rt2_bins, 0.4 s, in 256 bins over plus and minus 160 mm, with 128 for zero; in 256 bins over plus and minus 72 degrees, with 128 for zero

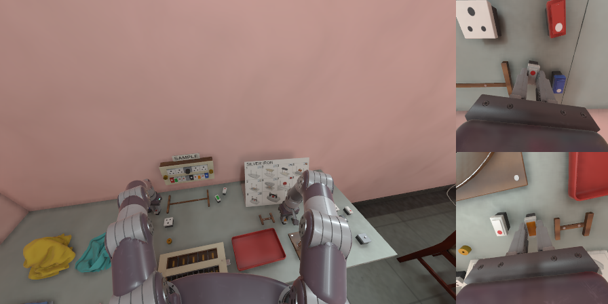R 478 -320 43, 0 -1 -100, -19 98 -1, 21. L 521 454 42, 0 0 -100, 0 100 0, 21. Base. Camera 29 3 910, 77 2 -64, 2 -100 0

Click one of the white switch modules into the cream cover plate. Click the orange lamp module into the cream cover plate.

0 127 158 176 128 128 119 255 127 128 167 128 128 160 255 128 128 128
